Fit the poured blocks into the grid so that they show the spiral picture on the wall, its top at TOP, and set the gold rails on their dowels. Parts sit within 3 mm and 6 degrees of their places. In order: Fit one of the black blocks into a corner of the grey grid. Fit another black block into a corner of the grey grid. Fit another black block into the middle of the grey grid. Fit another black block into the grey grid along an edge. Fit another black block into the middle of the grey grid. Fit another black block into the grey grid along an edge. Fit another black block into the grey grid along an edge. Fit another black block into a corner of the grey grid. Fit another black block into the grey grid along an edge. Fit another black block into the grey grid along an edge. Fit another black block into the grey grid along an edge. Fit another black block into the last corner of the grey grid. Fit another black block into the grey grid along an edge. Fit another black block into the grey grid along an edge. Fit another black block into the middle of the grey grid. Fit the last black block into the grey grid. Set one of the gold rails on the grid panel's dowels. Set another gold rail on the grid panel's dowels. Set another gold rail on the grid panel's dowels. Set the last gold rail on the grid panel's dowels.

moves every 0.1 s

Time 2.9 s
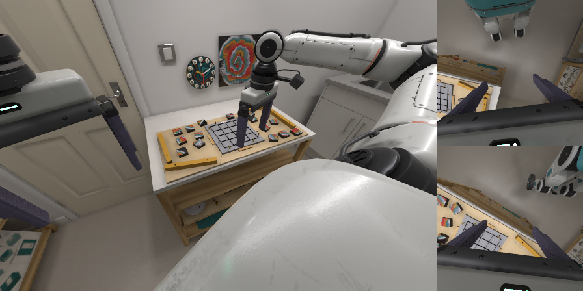C542 R526584353500600500432500426128e595522325 L445559285500600500432500427128e407498220 E453542

hold
E510499
E534497
E567494
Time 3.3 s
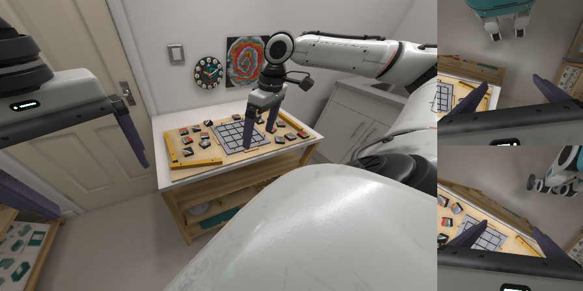C542 R535584350500600500427500432128e602523317 L449559289500600500427500432128e406498227 E457542

E598491
E620489
E625488
E615489
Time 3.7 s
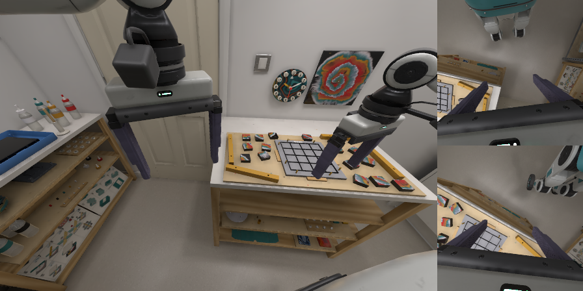C539 R588585317500600500403500475128e631524256 L483560304500600500403500475128e416499271 E486539

E588492
E553495
hold
hold
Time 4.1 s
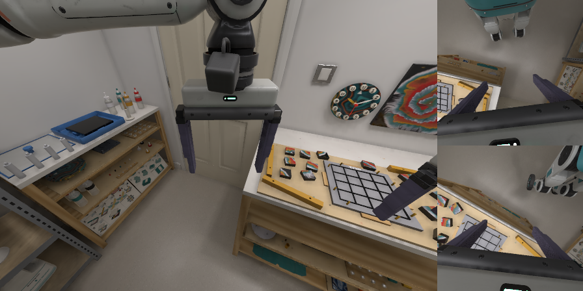C538 R606586293500600500400500499128e633524223 L501561305500600500400500499128e428500289 E500538

hold
hold
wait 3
B500500496
B500500489
